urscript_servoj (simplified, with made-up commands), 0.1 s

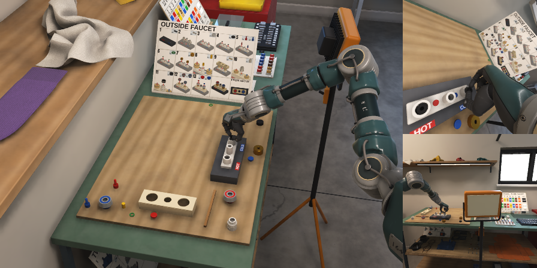R joints 48 130 -86 101 68 -42 80, 145 -720 79, -1 0 -100, 8 -100 0, 4, tips 18 33 107, 18 59 108, 6 44 63, -10 42 56, -22 41 51. Torso joints 681. Base. Camera 895 458 1152, -37 -70 -60, -88 47 0
servoj([0.8337, 2.2725, -1.4957, 1.7613, 1.1948, -0.7316, 1.4013])
rq_move(245)
set_thumb([0.018, 0.033, 0.107])
set_index([0.018, 0.059, 0.108])
set_middle([0.006, 0.044, 0.063])
set_ring([-0.010, 0.042, 0.056])
set_little([-0.022, 0.041, 0.051])
set_torso([0.681])
set_base([0.000, 0.000, 0.0000])

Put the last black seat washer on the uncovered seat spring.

servoj([0.8350, 2.2626, -1.5039, 1.7565, 1.1840, -0.7276, 1.4121])
rq_move(255)
set_thumb([0.018, 0.038, 0.104])
set_index([0.019, 0.053, 0.105])
set_ring([-0.010, 0.042, 0.057])
set_little([-0.021, 0.041, 0.051])
set_base([0.000, 0.000, 0.0001])
